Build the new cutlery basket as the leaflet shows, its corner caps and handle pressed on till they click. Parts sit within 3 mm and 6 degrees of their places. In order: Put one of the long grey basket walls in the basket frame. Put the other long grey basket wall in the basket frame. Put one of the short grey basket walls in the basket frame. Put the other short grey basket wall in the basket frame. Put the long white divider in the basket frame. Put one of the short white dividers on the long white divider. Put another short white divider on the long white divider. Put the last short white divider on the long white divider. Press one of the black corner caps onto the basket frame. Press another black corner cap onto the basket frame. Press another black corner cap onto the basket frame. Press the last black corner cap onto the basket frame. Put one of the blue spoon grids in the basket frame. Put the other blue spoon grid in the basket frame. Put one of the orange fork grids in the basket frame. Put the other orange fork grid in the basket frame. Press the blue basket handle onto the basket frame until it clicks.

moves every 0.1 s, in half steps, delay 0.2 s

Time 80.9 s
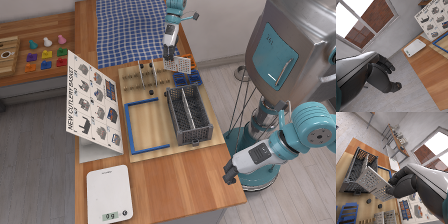C556 R499693450497599489476489403000t516540624i523553625m505554626e534634542 L543657312500600500594500533040t515481624i521426625m504426625e633636309

R527500407502450499500e456512411
R523500422500464500500t503520492m500492495
R518500441500476500500
R510502462500486500500
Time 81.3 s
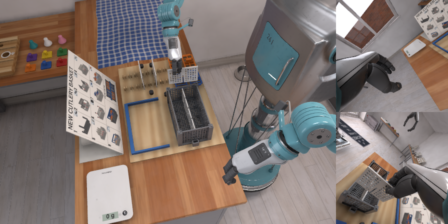C556 R504692431501600490512490401000t516540624i523553625m505554625e524636524 L543656311500600500594500533040t515481624i521426625m504426625e634634309

R505504476500492500500
R503506489
R502506493
hold
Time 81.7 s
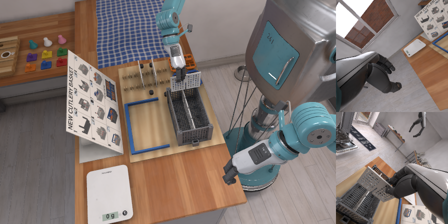C556 R506693425502600491520491402000t516540624i523553625m504553625e522638518 L543657311500600500594500533040t515481624i521426625m504426625e634634309

R500502500
R500500500500498500500
hold
R500500500
